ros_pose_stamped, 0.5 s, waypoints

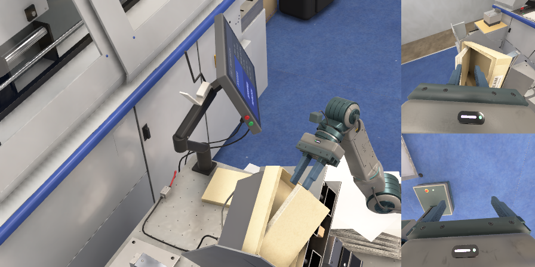R 352 -532 990, 0 0 -100, 0 -100 0, 110. L 573 674 1289, 18 86 -48, 91 -32 -25, 31. Camera 145 1708 2443, 43 -62 -66, -87 -49 -10
right_pose: {position: {x: 0.3522, y: -0.5317, z: 0.9896}, orientation: {x: -1.000, y: 0.000, z: 0.001, w: 0.001}}
right_gripper: {position: 0.1100}
left_pose: {position: {x: 0.5732, y: 0.6740, z: 1.2895}, orientation: {x: -0.736, y: -0.444, z: -0.347, w: 0.376}}
left_gripper: {position: 0.0307}

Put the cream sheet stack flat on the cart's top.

right_pose: {position: {x: 0.3530, y: -0.5299, z: 0.9904}, orientation: {x: -1.000, y: 0.000, z: 0.001, w: 0.000}}
left_pose: {position: {x: 0.5712, y: 0.6774, z: 1.2857}, orientation: {x: -0.659, y: -0.495, z: -0.266, w: 0.500}}
